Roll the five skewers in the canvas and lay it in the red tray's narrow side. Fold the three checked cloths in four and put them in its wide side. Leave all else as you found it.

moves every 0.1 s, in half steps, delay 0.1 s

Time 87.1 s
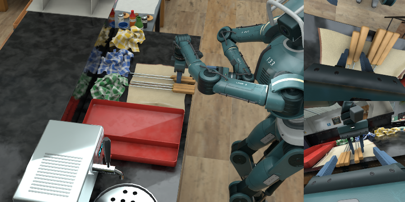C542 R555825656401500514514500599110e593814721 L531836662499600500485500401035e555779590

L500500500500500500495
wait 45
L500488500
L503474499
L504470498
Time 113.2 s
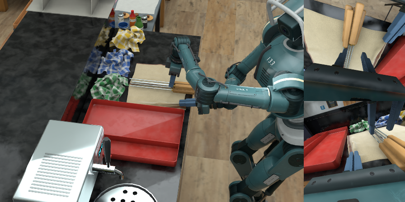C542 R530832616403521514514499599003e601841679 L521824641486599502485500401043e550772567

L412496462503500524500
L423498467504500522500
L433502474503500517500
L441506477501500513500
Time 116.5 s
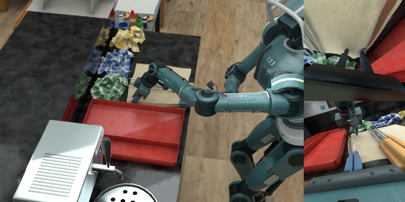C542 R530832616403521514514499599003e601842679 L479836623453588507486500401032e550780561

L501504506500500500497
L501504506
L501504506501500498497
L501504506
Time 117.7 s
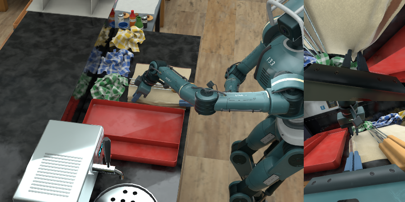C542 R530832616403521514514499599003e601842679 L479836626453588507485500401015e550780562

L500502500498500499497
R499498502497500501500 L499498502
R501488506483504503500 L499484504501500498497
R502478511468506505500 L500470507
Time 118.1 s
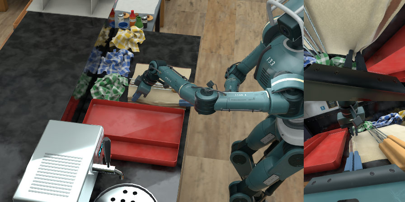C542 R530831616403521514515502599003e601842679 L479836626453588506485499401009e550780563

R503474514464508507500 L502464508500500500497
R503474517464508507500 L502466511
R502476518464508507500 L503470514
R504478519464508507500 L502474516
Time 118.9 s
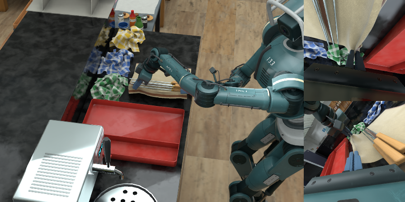C542 R532821625403520514523555580003e607845679 L480823632452588507485500401006e550774567

R504484529463508509500 L505482528501500503500e502486526
R505488528468506507500 L503488524e503494521
R503494517482504505500 L503494514
hold
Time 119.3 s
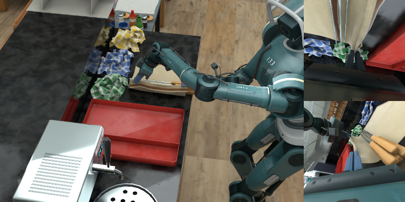C542 R533818631403519514524574563003e612847681 L481820638451587507485500401006e551772572

hold
hold
hold
hold
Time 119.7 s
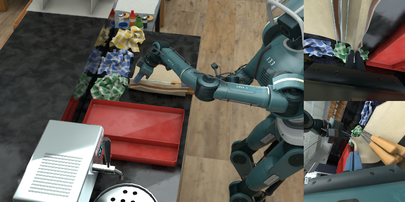C542 R532818631403519514524575562003e612848681 L481820638451587507485500401006e551772573

hold
R503498514483502503500 L501498513
R505496528468504507500 L503494524501500503500
R508496534464506510500 L505494532
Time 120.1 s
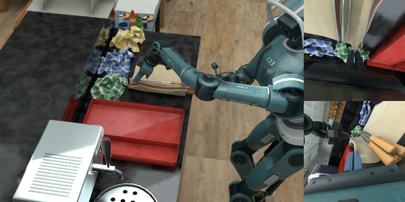C542 R533818633403519514523580555003e613848682 L481820640451587507485500401006e551772574

R506498533464508510500 L505494532499500504500
R505498532463508509500 L506496531
R505498532464506510500 L505498528502500504500
R506502531467506509500 L505500528502500504500
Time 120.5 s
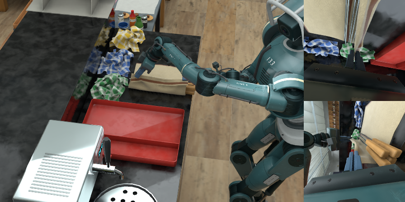C542 R534817640402516514520594529003e620850685 L482818647449586507485499401006e552772580

R505504528470504509500 L505504528501500506500
R505508528471504507500 L504508527
R506512526471504507500 L503510524502500504500
R504514522471504507500 L504510522501500506500
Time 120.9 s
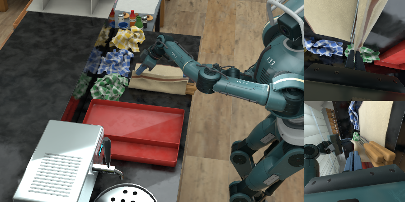C542 R535818647402514514515599506003e627852688 L483820652447584508485500401006e553773585

R503516521473504508500 L504510519
R504516519478504507500 L504512519501500503500
R503516517484502506500 L504514519502500504500
R503516514487502505500 L503514517501500506500
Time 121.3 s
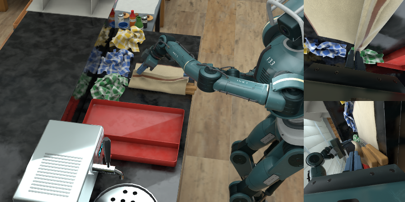C542 R536822651402512514510599487003e634853690 L484822657444582508486500401006e554774589

R503518514487502505500 L502514516
R503520514485500504500 L501514513501500503500
R502518511487500505500e517500514 L502516511
R501510506492502504500e509500508 L502510508
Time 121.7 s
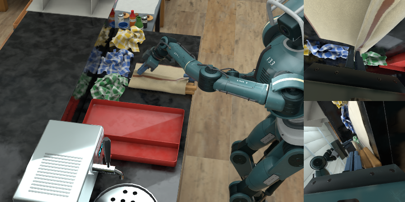C542 R536826654401510514506597476003e640853692 L484826660442581508486500401006e555776591

Re502500501
hold
hold
R500500500500500500510
R500500500500500500508
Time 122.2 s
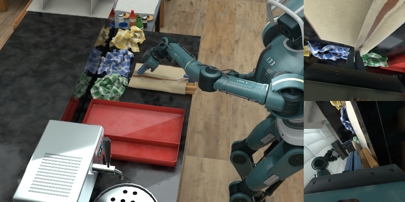C542 R536827655401508514504596474003e641853693 L484826661442581509486500401006e556777592

R499500502
hold
R502500501500500500509
R502500501
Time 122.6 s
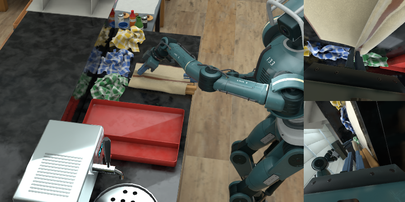C542 R536827655401509514504596474011e641853693 L484826661442581509486500401006e556777592

R501500503500500500513
R504500508
R511500512
R517500514
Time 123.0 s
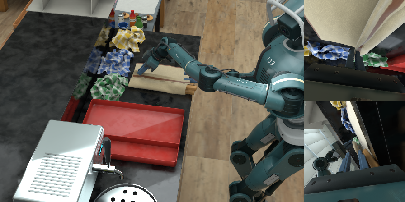C542 R537827656401508514504596474024e641853694 L484826661442581509486500401006e556777592

R521500512500500500506
R524500507511498498500
R529500500527498496504
R533500494536498498500
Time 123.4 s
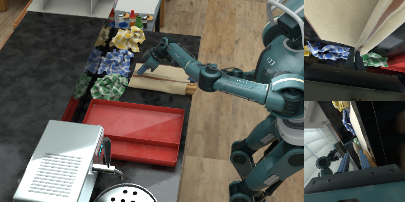C542 R542827658401509514506598480033e645852698 L484826661442581509486500401006e556777592

R538502490537498496503
R538502490537498496500
R536502490537498496504
R527500492538498497500
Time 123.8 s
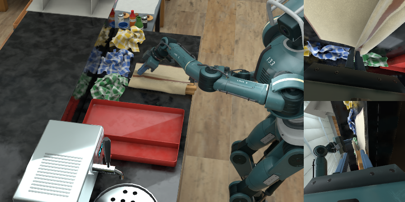C542 R550827656401507514508599508040e649851701 L484826661442581509486500401006e556777592

R517502492538498497505
R510502492537498496500
R502502494535498495506
R499502494535500495500
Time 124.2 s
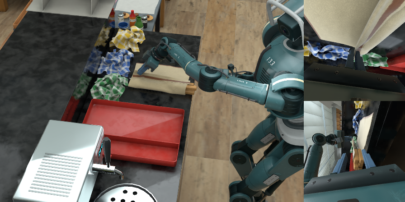C542 R554827655401505514510593536050e650850704 L484826661442581509486500401006e556777592

R497502493537500496505
R498502492537498496500
R498504492535500495506e482498505
R500504490535500495500
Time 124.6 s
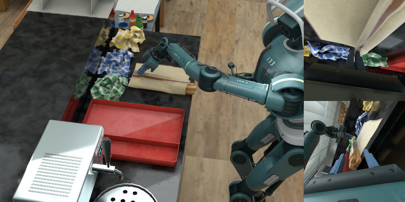C542 R554827653401504515512579560061e648850704 L484826661442581509486500401006e556777592

R498504489535498495505
R496504488534498496500
R496504488536500498506
R497504486537500496500
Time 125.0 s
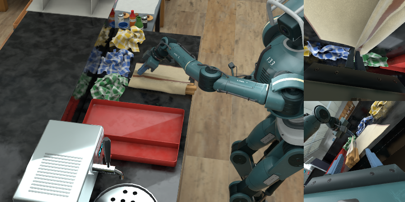C542 R553828651401503515514559579072e644850704 L484826661442581509486500401006e556777592

R497504486535500495505
R497504486535498495500
R496506485535498495506
R496506485537500496500
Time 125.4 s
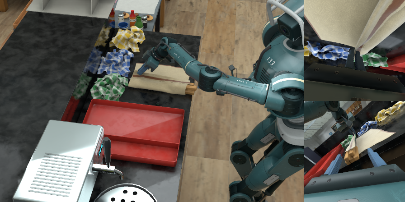C542 R553829648401502515515538591079e641850703 L484826661442581509486500401006e556777592

R495504482537500496506
R495506482535498495500
R495506482535498495500
R496504488524500497500e483500496
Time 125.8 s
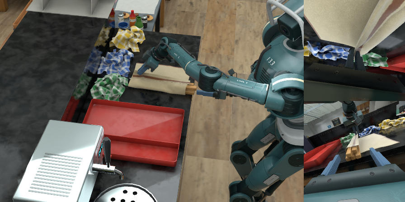C542 R552831644401500514514507599091e638851701 L484826661442581509486500401006e556777592

R499502494
hold
R500500500500500500500
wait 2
L500500500500500500510
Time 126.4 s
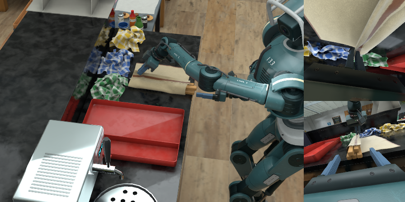C542 R551831642401500515515500599091e636851700 L484826661442581509486500401006e556777592

L502502501500500500511
L501502503
L501504506
L502506508501500503500
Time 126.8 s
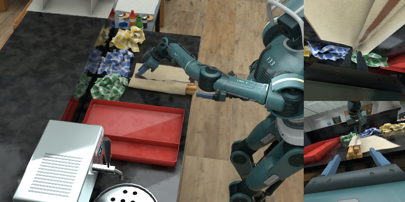C542 R551831642401500515515500599091e636851700 L484827661442581509486500401017e556777593

L502508511499500504500
L504510512499500504500
L504510515502500504500
L503510517501500506500
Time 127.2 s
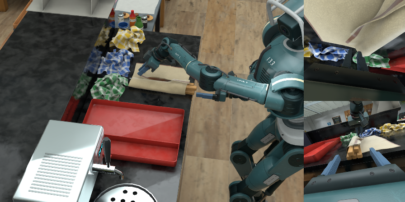C542 R551831642401500515515500599091e636851700 L485828663440579508486499401017e557778595

L502508518501500506500
L505508521502500504500
L505506518501500506500e508498517
L504504519
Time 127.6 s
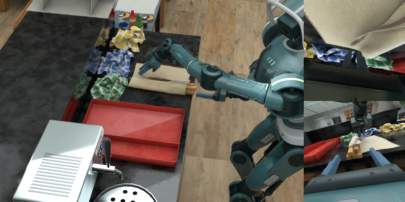C542 R551831642401500515515500599091e636851700 L485830667437577509486500401017e558780598

L504502522499500504500
L506504523501500506500
L505502521
L504500512
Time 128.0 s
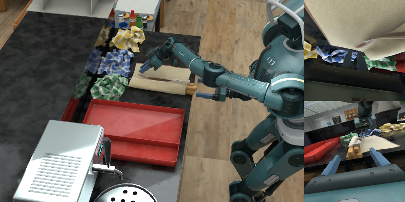C542 R551831643401500515515500599091e636851700 L486831672434575509486500401017e561781603

hold
hold
hold
hold
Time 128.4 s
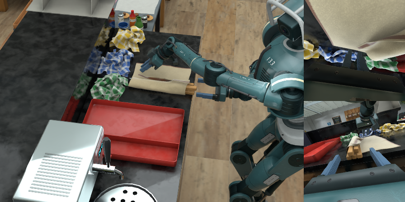C542 R551831642401500515515500599091e636851700 L487831673434574509486500401017e562781605

hold
L506482499499500497508
L512464496498500496516
L517456492499500494500
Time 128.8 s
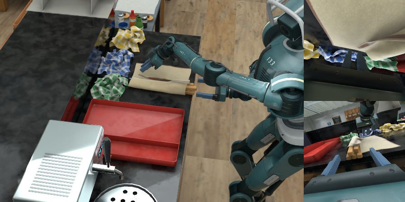C542 R551831642401500515515500599091e636851700 L487830673434575509486500401017e562780604

R501500498 L518460491499500494514
R498496492 L520464489499500494500
R495492482 L520466489500500493507
R491486467 L522468486499500487500
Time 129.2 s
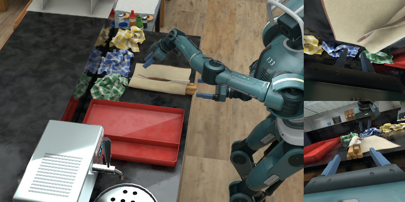C542 R551831642401500515515500599091e636851700 L491822672437577509485500401040e559774600

R489482456 L525470481496500481507
R487478452 L527472475496500478500
R485480454 L529472469496500478507e491474477
R485484461 L529476464495500479500e491476470
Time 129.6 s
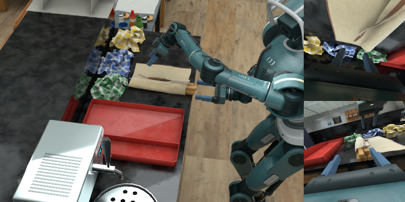C542 R549827633401500515515500599091e632853690 L497814668447585508485500401054e558770595

R486490471 L530476460495500479507e490480469
R484494482 L531476454496498478500
R480498491 L532476449496498478507
R475500498 L533478445496500478500
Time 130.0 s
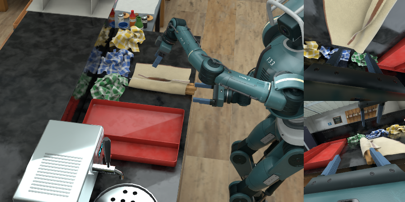C542 R546824626401500515515500599091e628853682 L504808659462592505485500401069e555765588

R470500499 L536478440496500478507
R464500500 L537480435496500478500
R457500502 L537482431496500478507
R453500505 L537484428496498478500e493494435
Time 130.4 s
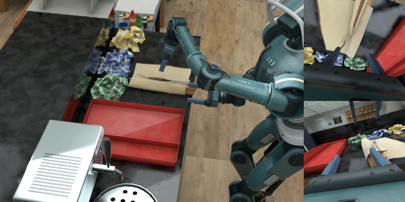C542 R539824626401500515515500599091e624852681 L512803646477597503485500401083e553763576

R455500506 L536486430496498481500
R473500504 L522492457497500486500
R492500502 L509498487
hold
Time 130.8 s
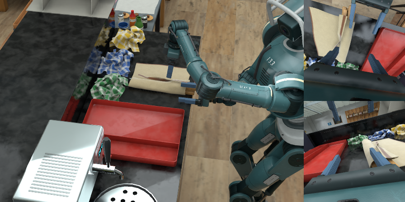C542 R530824626401500515515500599091e619850680 L519799633490599502485500401090e551762565

hold
hold
hold
hold
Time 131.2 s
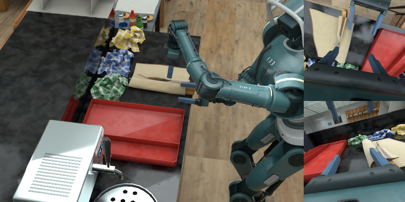C542 R530824627401500515515500599091e619850680 L519799633491600501485500401090e551762565

hold
hold
hold
R500500510
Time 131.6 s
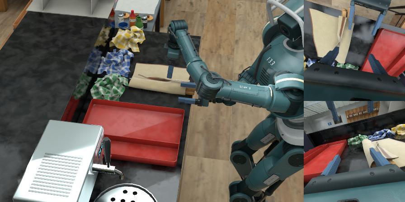C542 R530824627401500515515500599091e619850680 L519800633491600501485500401090e551762565

R501500520
R501502523
R501502523
R501502520
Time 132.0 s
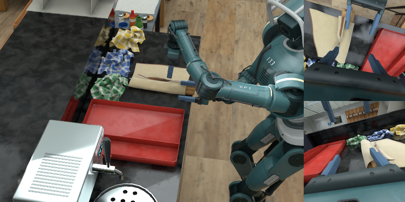C542 R530824630401500515515500599091e620850683 L519800633491600501485500401090e551762565

R503502521
R503502521
R503500521
R503500521
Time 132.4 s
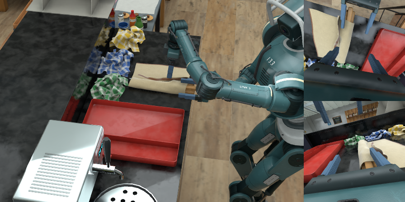C542 R531825635401500515515500599091e621850688 L519800633491600501485500401090e551762565

R503502521
R504504519
R503504517
R503506514
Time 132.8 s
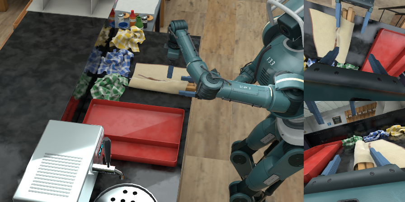C542 R531825639401500514514500599091e623850692 L519800633491600501485500401090e551762565

R502510511
R500514510
R500516507
R501514503
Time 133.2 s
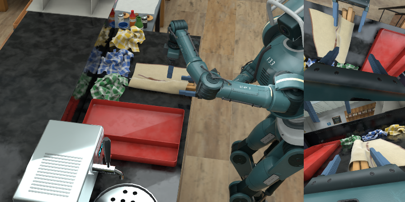C542 R532827642401500515515500599091e625850694 L519800633491600501485500401090e551762565

R502514501
R501514503
R499514502
R500516500
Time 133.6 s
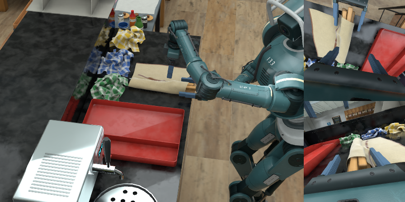C542 R532830642401500515515500599091e626850695 L519800633491600501485500401090e551762565

R500514500
R500508500
hold
hold
